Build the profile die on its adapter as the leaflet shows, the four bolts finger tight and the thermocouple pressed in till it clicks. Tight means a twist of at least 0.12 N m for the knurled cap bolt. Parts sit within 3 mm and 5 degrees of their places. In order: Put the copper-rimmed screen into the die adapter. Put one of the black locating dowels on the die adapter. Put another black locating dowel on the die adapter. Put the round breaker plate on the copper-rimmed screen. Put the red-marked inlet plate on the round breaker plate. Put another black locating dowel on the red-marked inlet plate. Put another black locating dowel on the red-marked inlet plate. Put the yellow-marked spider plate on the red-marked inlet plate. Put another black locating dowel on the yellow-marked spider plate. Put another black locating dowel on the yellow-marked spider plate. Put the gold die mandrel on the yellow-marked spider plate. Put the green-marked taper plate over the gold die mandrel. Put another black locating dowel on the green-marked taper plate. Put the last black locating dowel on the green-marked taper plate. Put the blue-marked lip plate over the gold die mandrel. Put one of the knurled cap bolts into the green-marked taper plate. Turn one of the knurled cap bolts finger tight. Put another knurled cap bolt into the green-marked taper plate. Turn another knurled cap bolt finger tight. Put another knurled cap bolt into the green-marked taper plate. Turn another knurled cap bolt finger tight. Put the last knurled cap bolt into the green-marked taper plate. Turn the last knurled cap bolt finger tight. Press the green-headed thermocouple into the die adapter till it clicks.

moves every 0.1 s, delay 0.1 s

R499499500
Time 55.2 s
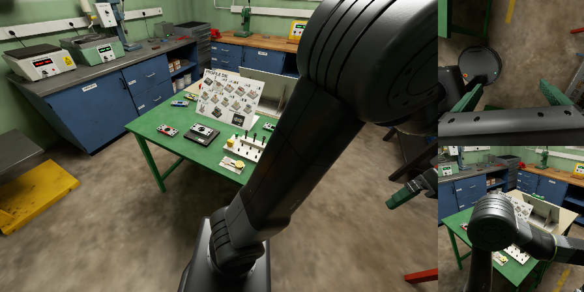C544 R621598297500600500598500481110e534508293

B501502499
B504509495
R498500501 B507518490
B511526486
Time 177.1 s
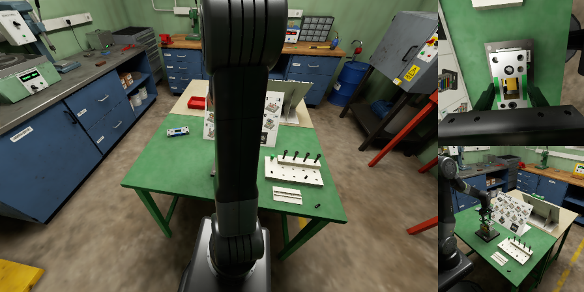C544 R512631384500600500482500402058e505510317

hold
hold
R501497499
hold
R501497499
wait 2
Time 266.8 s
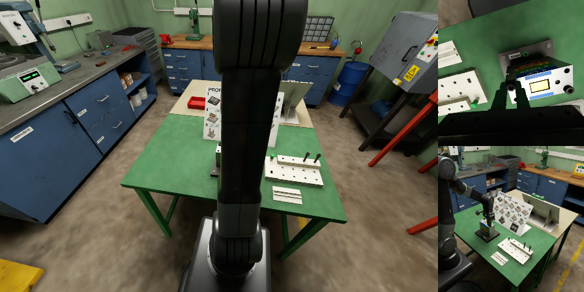C544 R525632377501600501410500544015e509508313

R500501500501555500500
R500501500500555500500
R500501500500556500500
R500501500500556500500
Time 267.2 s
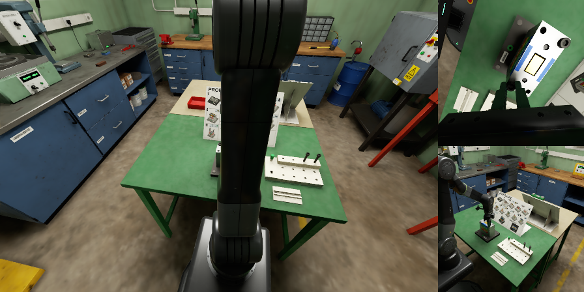C544 R525632377501600500471500596015e509508313

R500501499500555500500
R500501499501555500500
R500501499501556500500
R500501499500556500500
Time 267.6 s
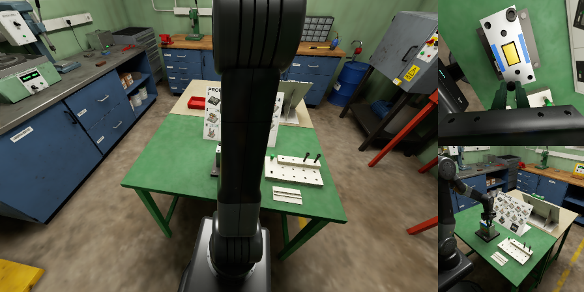C544 R525632377501600500542500591015e509508314

R500501499500556500500
R500501499500555500500
R499501499500555500500
R499501499500556500500
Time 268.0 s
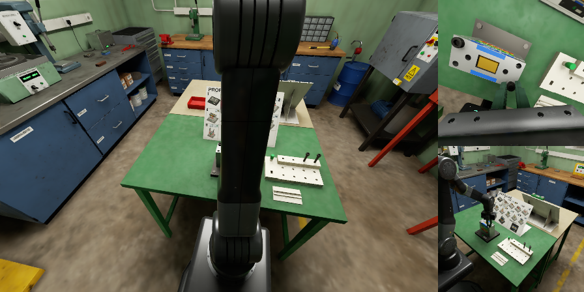C544 R525632377501600499596500529015e509509314

R499501499500556500500
R500500499500556500500
R500500499501555500500
R500500499501555500500
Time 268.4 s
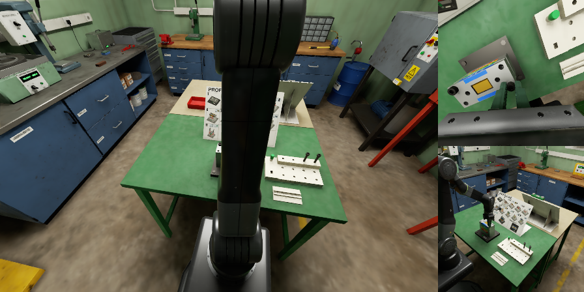C544 R525633377499600499580500440015e509509314

R500500499500555500500
R499500499500555500500
R499500499500555500500
R500500499500555500500
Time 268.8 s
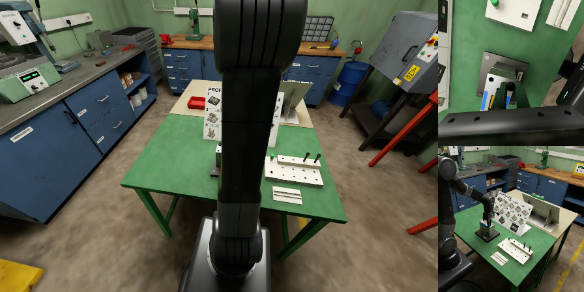C544 R525633377499600500509500400015e509508314

R500500499500555500500
R500500499500554500500
R500500499500554500500
R500500499500555500500
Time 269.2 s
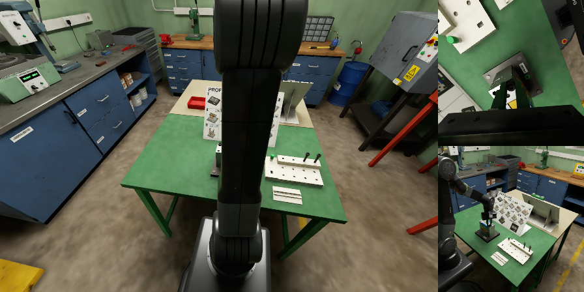C544 R525633377499600501432500427015e509508313

R500500499500551500500
R500500499500532500500
hold
hold
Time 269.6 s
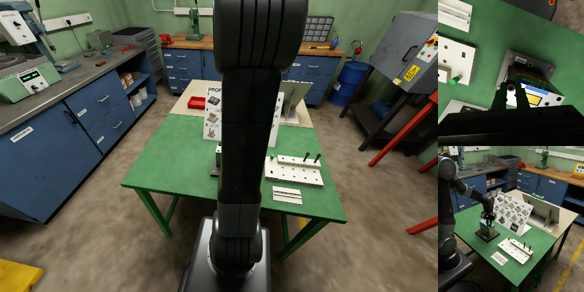C544 R525633377499600501403499477015e509508313

hold
R500500499500500500515
R500500499500500500509
hold
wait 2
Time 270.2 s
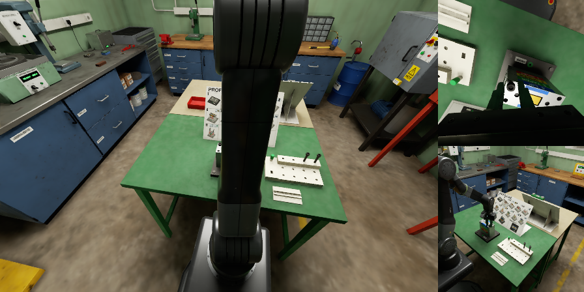C544 R525633377499600501403499477030e509508313

hold
hold
hold
R500500500500487500500
R500500500500464500500
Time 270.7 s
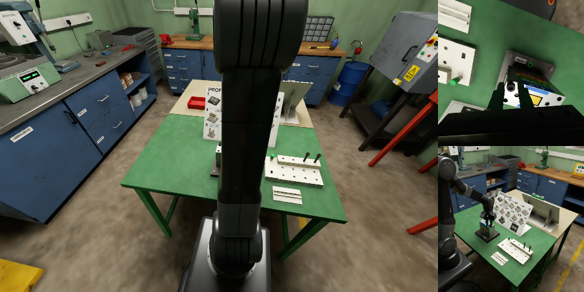C544 R525633377499600501403499477024e509508313

R500500499500447500500
R500499499500442500500
R500499499500442500500
R500499499500442500500
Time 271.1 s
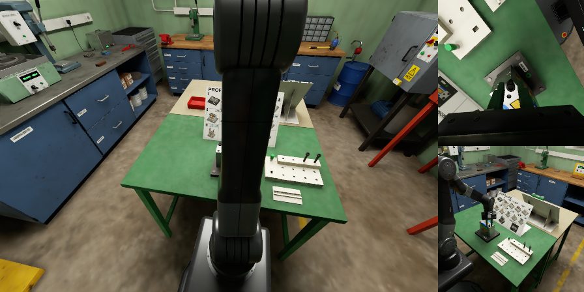C544 R525633377499600500440500420024e509508314

R500500499500442500500
R500500499500442500500
R500500499500441500500
R500499499499441500500
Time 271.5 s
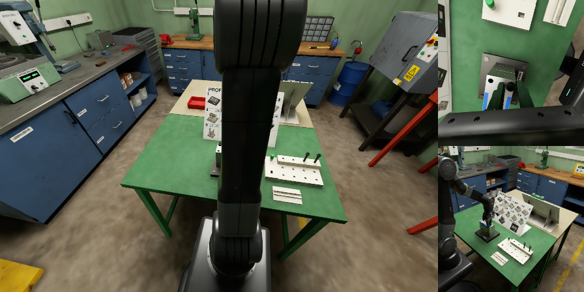C544 R525633377499600500524500403024e509509314

R500499499499442500500
R500500500500442500500
R500500500500442500500
R500499499500442500500
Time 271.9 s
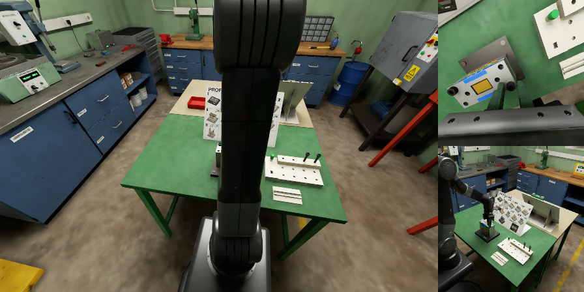C544 R525633377500600499590500457024e509509314

R500499499500442500500
R500500499499442500500
R501500500499442500500
R501499500500441500500
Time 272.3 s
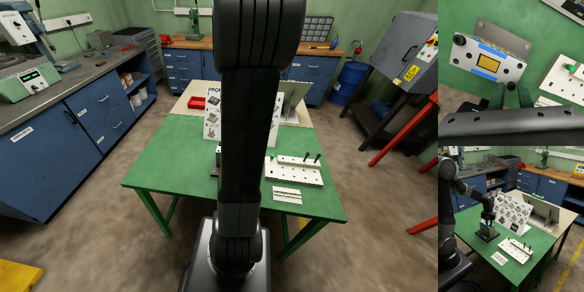C544 R525633377501600499594500533024e509509314

R500499500500441500500
R500499499500442500500
R500500500500442500500
R500500500500442500500
